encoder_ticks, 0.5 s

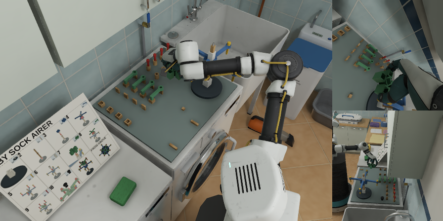R joints 10 121 114 77 -68 54, 465 -513 1097, -11 -28 -95, 90 -44 3, 70, tips 15 3 124, 24 88 125, 6 88 125, -10 42 56, -22 42 51. Torso joints 232. Base. Camera 166 278 1901, 24 -57 -79, -92 -39 0
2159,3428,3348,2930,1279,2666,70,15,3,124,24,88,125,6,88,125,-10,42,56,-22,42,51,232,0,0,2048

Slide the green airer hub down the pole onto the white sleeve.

2231,3429,3193,2976,1125,2614,55,15,16,124,23,80,125,6,82,125,-11,42,57,-22,42,51,232,0,0,2048
